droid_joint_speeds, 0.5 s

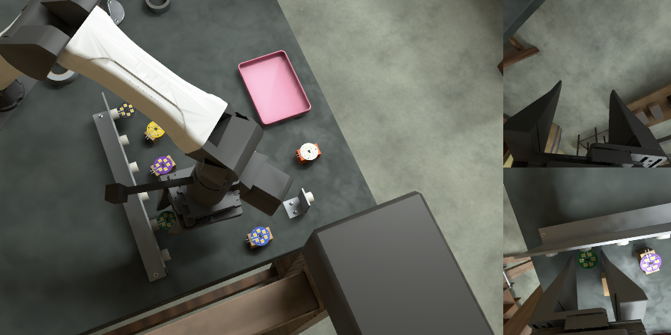R joints 1 37 79 73 102 -49, 419 -363 837, -16 -21 -96, -78 63 -1, 41. L joints 0 28 72 83 89 4, 399 291 913, -5 -2 -100, -7 100 -1, 75. Camera 599 -540 1717, -11 34 -94, 88 47 6

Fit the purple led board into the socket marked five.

[0.04, -0.07, -0.01, 0.09, 0.00, 0.00, 0.42, 0.00, 0.00, 0.00, 0.00, 0.00, 0.00, 0.00]
